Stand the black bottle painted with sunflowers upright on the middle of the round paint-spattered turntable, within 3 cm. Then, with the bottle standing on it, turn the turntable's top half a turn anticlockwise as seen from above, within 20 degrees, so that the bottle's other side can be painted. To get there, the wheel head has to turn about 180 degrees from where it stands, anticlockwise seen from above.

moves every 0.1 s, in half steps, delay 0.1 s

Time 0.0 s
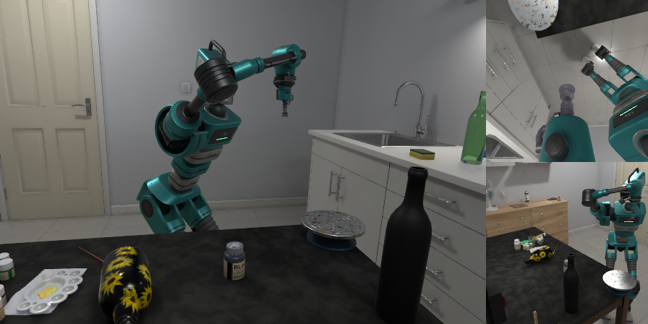C513 R536521502505600497403504477040e483496458

hold
R495502495499500498500
R489506485499500494500
R477512468497498487500
R464518450494498482500
R452524435491498477500
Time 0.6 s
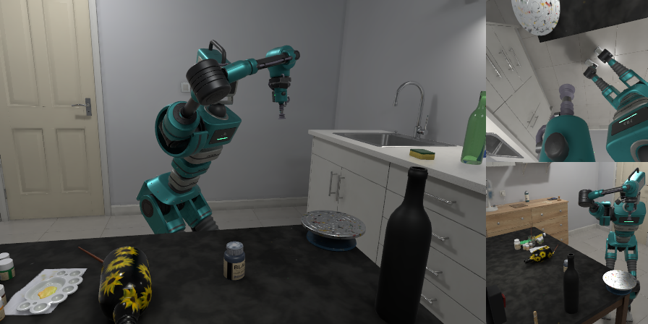C513 R531524495514599494404513476040e475499452

R444528423488498474500
R439528418482498473500
R440528416477498474500
R439526418475500477500
R441526418471502483500
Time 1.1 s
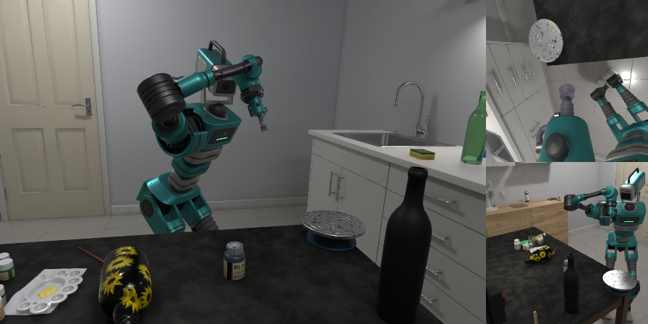C513 R515532472538590478410531470040e446510439

R441524420468504486500
R442522423465504490500
R442522423466504496500
R442524423471506501500
R443524421475506509500
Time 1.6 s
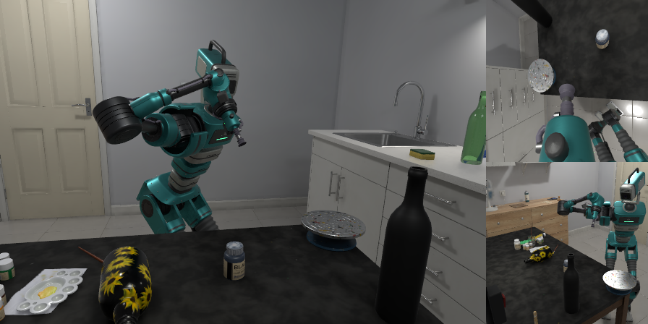C513 R499538451543576451411528464040e421525440

R441524418480506514500
R440526416485506519500
R438528415491506522500
R439528418499506522500
R441528420507506524500
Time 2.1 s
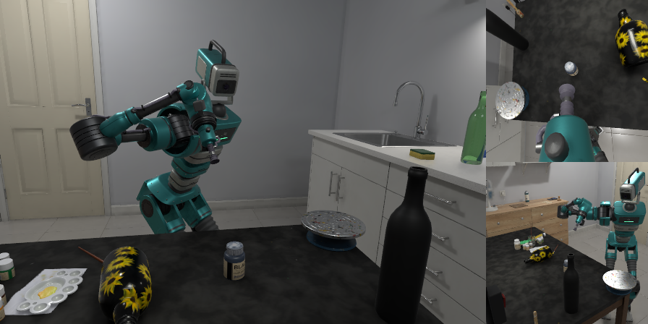C513 R482546427527576441406508467040e404536447

R441528420515504524500
R443530421524502522500
R443532421528502521500
R443536421530500520500
R443540421531498516500
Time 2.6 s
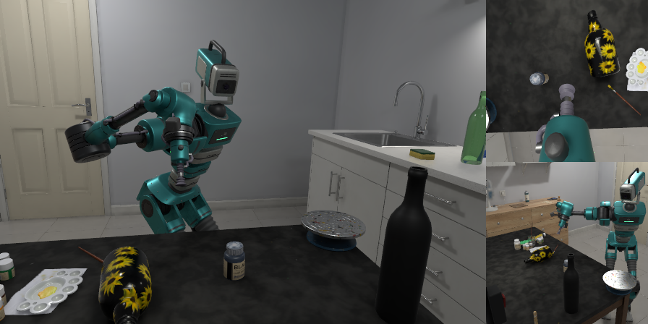C513 R466555405509591460405495468040e401538449

R444544423532498514500
R445550427533498510500
R451554431533498508500
R457552438530498505500
R466548451524498504500
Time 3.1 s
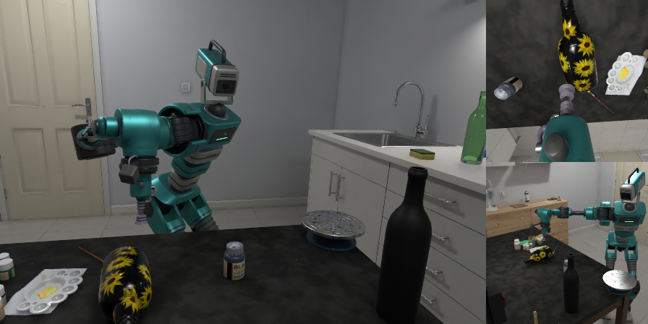C513 R451568386501600490406498465040e408536445

R477538468516498502500
R488524481510500500500
R495512488506500501500
hold
hold
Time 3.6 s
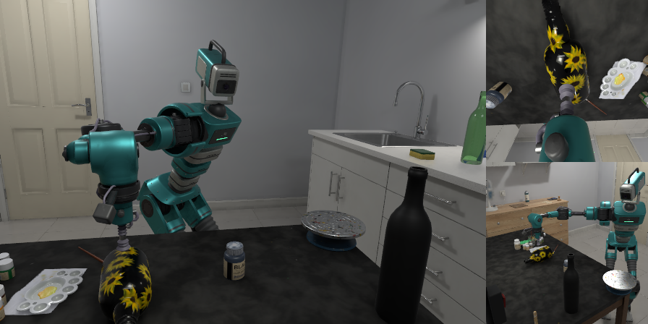C513 R447575380500600500407500464040e414535441

R500502500498500500460
R500508500
R500518500
R500530500
R500538500
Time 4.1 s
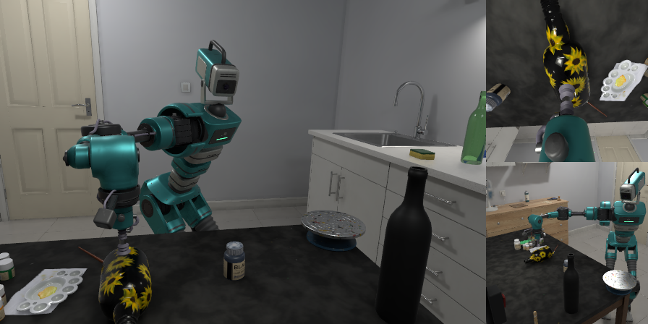C513 R447578380500600500407500464000e414536442

R500534500
R500526500
R500518500
R500510500
hold
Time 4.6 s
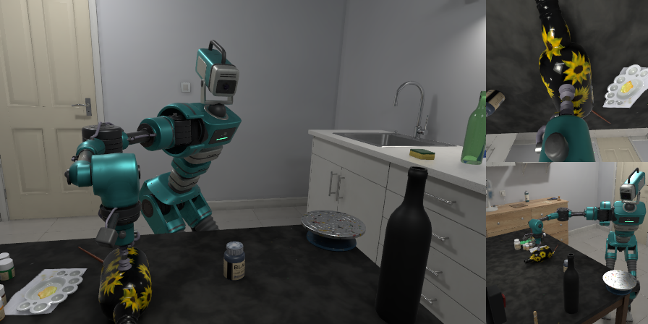C513 R447584380500600499407500464000e414537442

hold
R500498500
R500490500
R502476500497498497500
R505460503491494496500
R509448506485490492500
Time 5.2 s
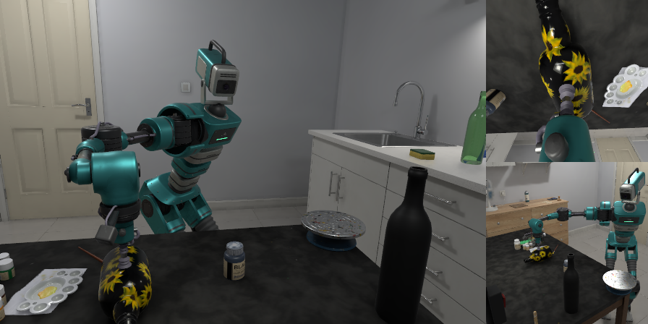C513 R448581380501600497407500463000e412536443

R510446509480488489500
R512450509478488489500
R512454509478488491500
R509466506483490492500
R505478503491494494500
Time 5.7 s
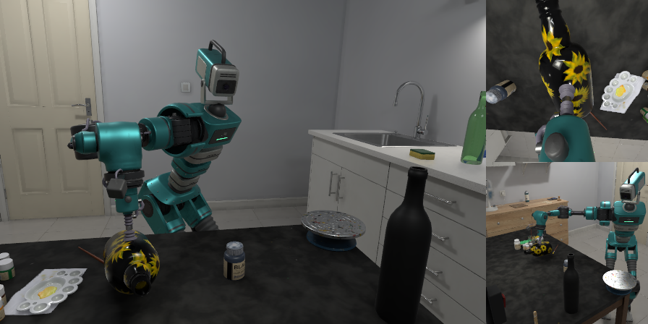C513 R451569382511597479412500453000e404536448

R504490501497498497500
hold
R500498502
hold
R501496502
R509492504498498500500
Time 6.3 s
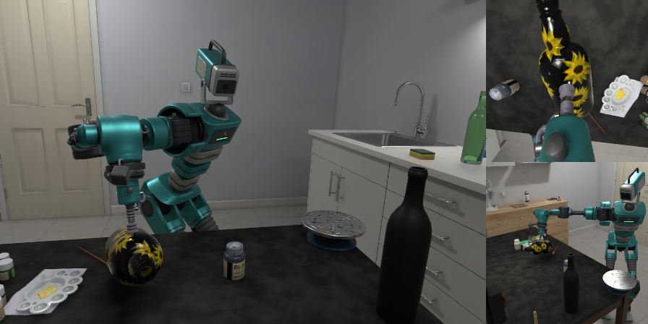C513 R451567383513596476412500452000e403536448

R519486507496494499500
R534476512495490497500
R547466519493488494500
R563458527491484494500
R575452532490480491500
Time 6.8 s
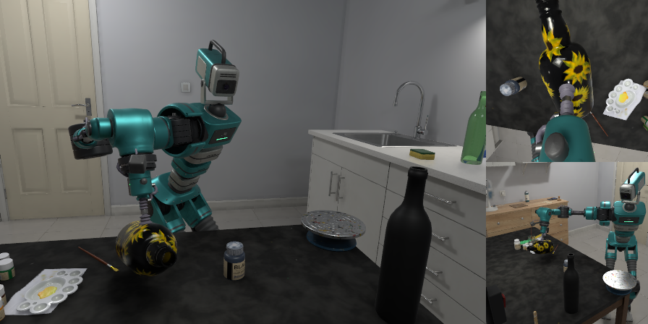C513 R460562386518594473417500445000e405536447

R582452534488478491500
R584452536488478489500
R583456538488480489500
R585460541488480489500
R585464541488478489500
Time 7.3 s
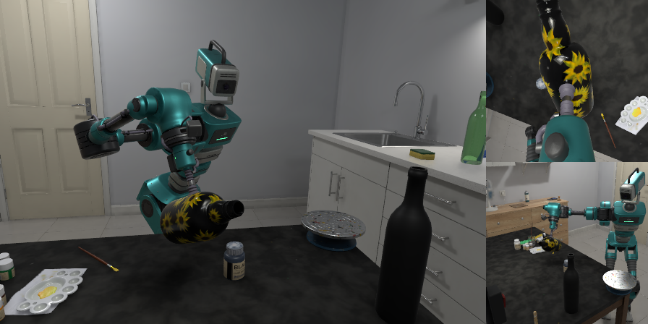C513 R483550396533589467429500429000e412534443

R584466543491478487500
R586470545491480487500
R585472547491480487500
R585476547491480486500
R585480549491478486500
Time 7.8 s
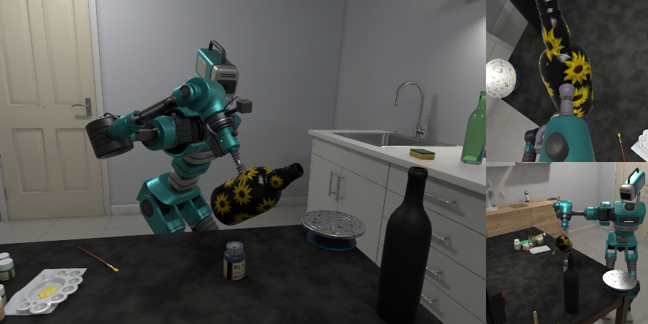C513 R507542408549581468445500417000e423532438

R585486551493478486500
R584488553493480486500
R584492555494480484500
R584496555494480484500
R583502557494480484500
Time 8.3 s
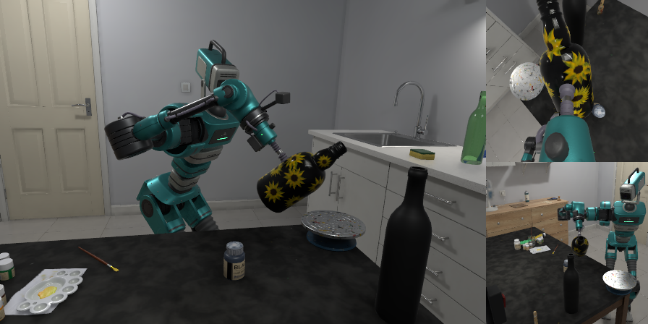C513 R531539422565571474463501407000e437532435

R581506556494480484500
R579512558496480483500
R576518559496480483500e541478500
R574522559496480483500
R571524558496480483500
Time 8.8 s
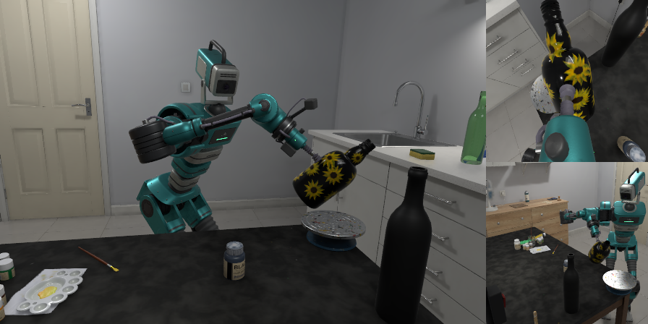C513 R553543438579559485481500402000e451531435

R565532556498482483500
R557534553498484483500
R550536549500484484500
R545536544499486485500
R535532535498488489500e529516507
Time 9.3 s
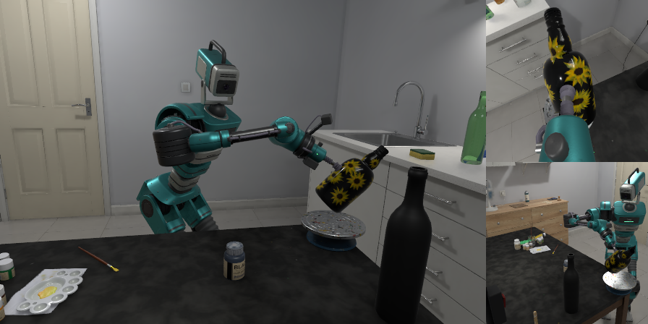C513 R570552453589546499498501400000e463538437

R526524529500490492500
R516516518499494494500
R510510511499496496500
R503504505501498496500
hold
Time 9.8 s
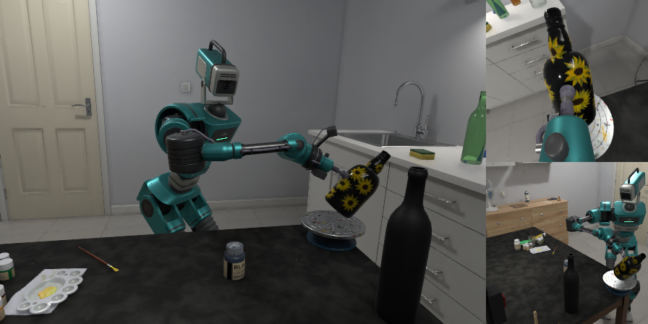C513 R576558460591541505505500400000e467540438

hold
hold
R498500500499500498500
R498504500499500496500
R494512499500500492500
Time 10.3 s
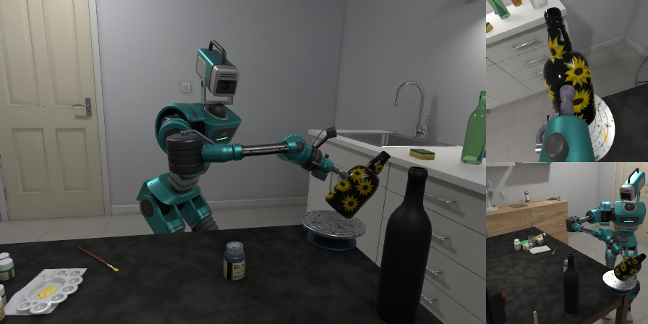C513 R576558459592540505505500400000e467541438

R490516500500500490500
R486518499500500490500
R482516500500500490500
R473514500501500488500
R467514498501500488500
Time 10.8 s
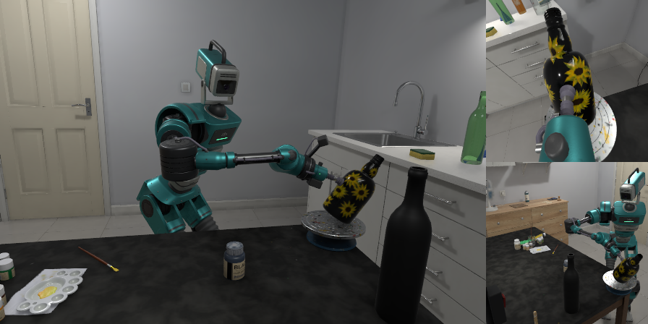C513 R571562459595530505505499400000e461546437

R466520498500500490500
R467522498500500490500
R469524499500500490500
R472526497500500490500
R476526498502500492500
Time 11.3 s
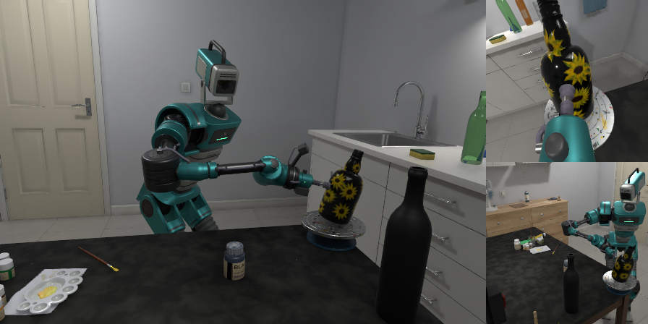C513 R562567459598519505505499400000e450553436

R478524499501500494500
R482520500501500496500
R487516501500500498500
R494510501
R496508499500500502530
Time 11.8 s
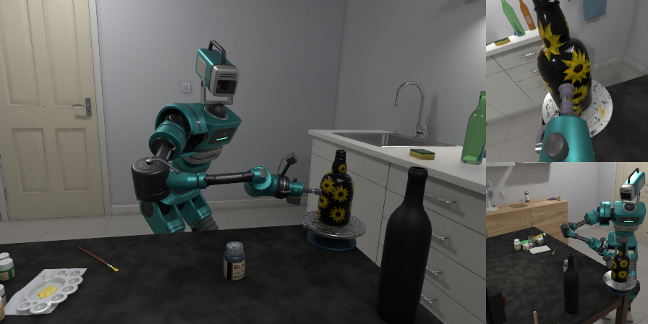C513 R558571458599514505505500400000e445558438

hold
hold
R500504500
hold
hold
R494500501
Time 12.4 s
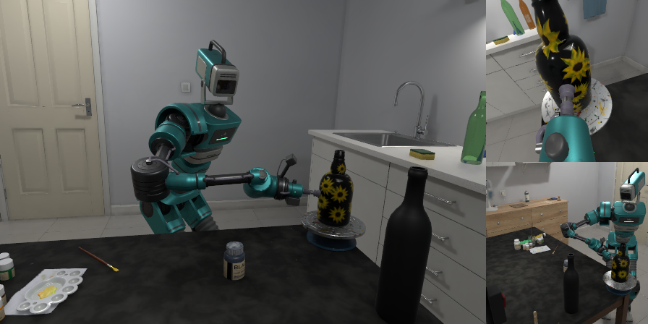C513 R558572458599515505505499400040e445558438

R487498501
R480498506505500503500
R475500510511502505500
R475506519519502509500e483500502
R481512528526504512500e492500500
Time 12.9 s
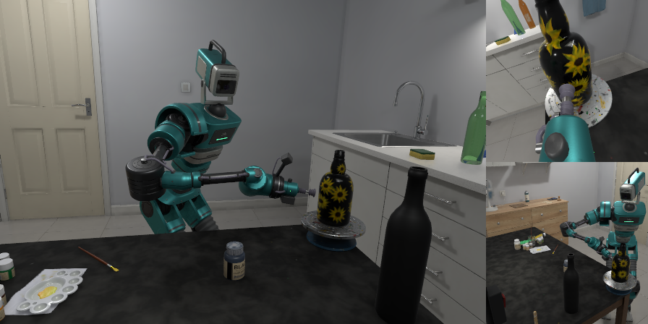C513 R553572460598517505504506400040e440558438

R490514535532504514500e503510503
R498518536533504516500e511520505
R508522537533506516500e521524507
R514526536533508516500e531528509
R519528531531508516500
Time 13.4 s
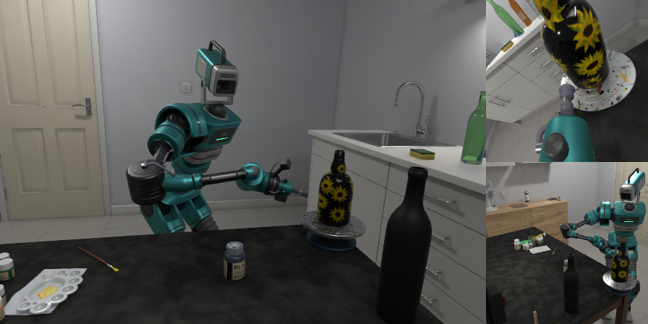C513 R552577470595529507497535406040e444563439

R524530528531508516500
R529532523531510518500
R533534518531510518500
R532534514527510515500
R527532508522508511500
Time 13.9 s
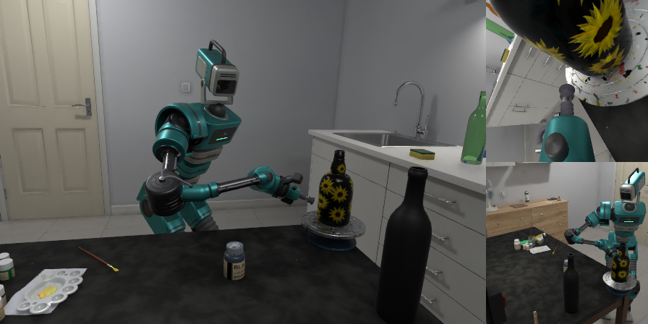C513 R560586476591541510481559422040e455571443

R518526502515506508500
R508520500507504504500
R504514501
R500510500e502496499
Re501494496
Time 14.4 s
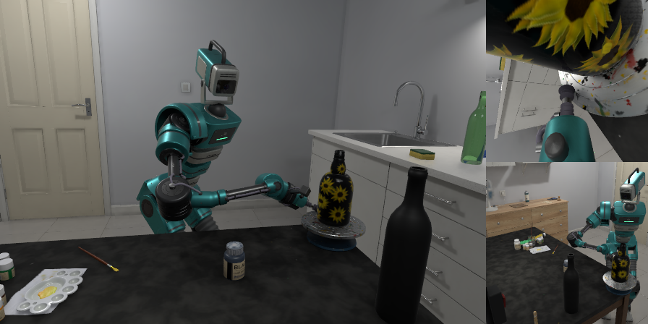C513 R563591477589545510475566429040e458573445

hold
hold
hold
R495502495500498502500
R486502490
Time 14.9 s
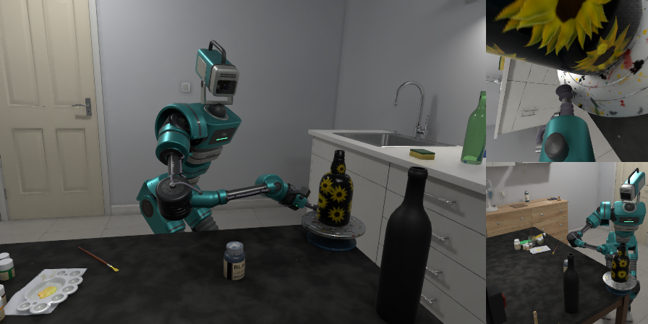C513 R562592477589545511475566429040e457573444

R476502482499496504500
R469502474501494506500
R466504463500492508500
R464504452500490508500
R470504446500490508500
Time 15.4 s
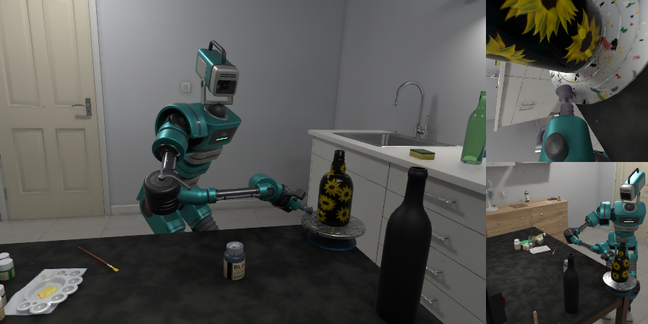C513 R554592469585550516476564427040e449566440

R481502440499490506500
R492502438499490506500
R502504439501490506500
R514504440501490504500
R524504442499492504500
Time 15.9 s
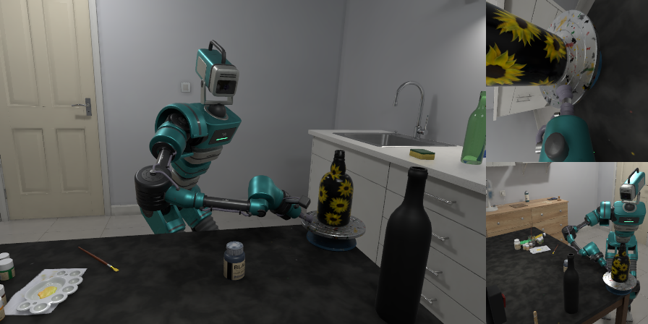C513 R553592453580555524479564426040e447565440

R533502448499492504500
R539502456499490504500
R548502464500490502500
R554502472500492502500
R559502483501492502500
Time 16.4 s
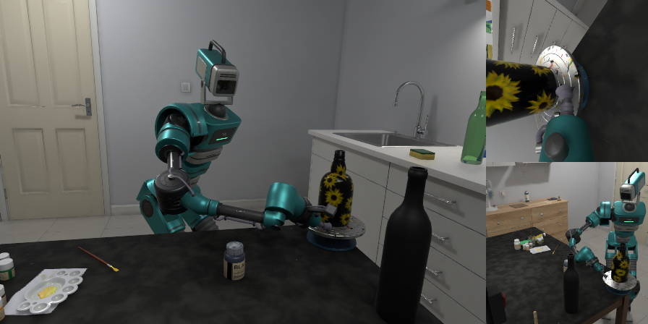C513 R565592442576557531484563424040e462568443

R559502493502492500500
R553502502500492500500
R546502507500494500500
R534502506500496500500
R519502505500498500500
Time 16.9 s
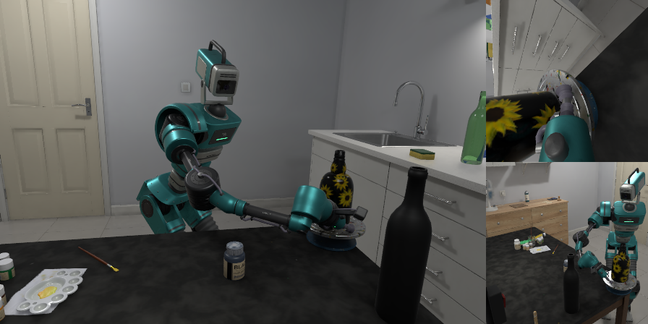C513 R578592442573557537489564424040e479567449

R508502502
hold
hold
hold
hold
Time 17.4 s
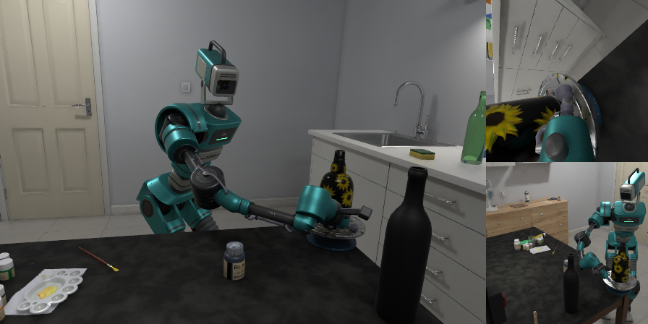C513 R579592442573557537489564424040e480566449

R500500498
R499494496
R497482493
R496468489
R494454480
R490444471
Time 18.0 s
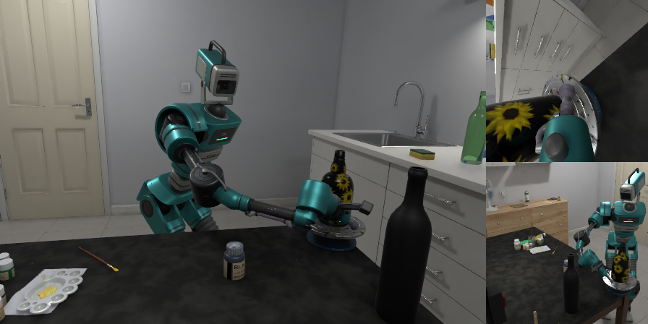C513 R579585440573557537489564424040e480563448

R484438463
R481434460
R479434460500498500500
R474438461
R475446467
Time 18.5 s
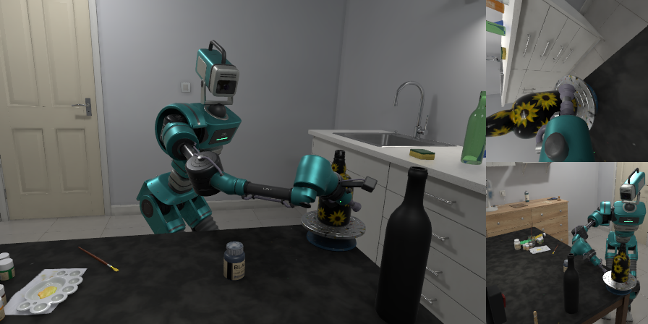C513 R573568429573557538489564424040e478554444

R478456472
R484470480
R490482489
R497490495
hold
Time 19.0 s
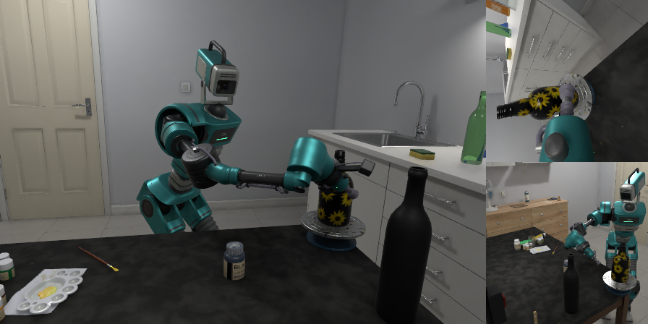C513 R569560424573557538489564424040e477549442

hold
hold
hold
hold
hold
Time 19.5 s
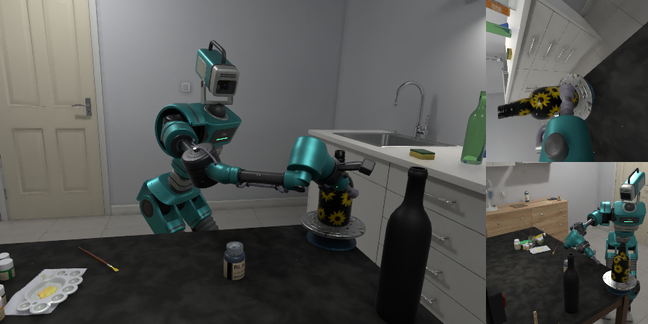C513 R569560424573557538489564424040e477549442

hold
hold
hold
hold
hold
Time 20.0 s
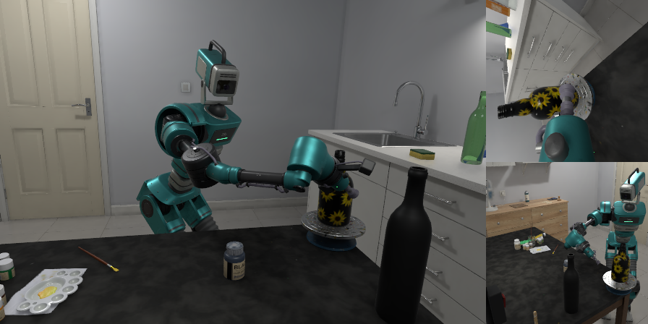C513 R569560424573557538489564424040e477549442

done
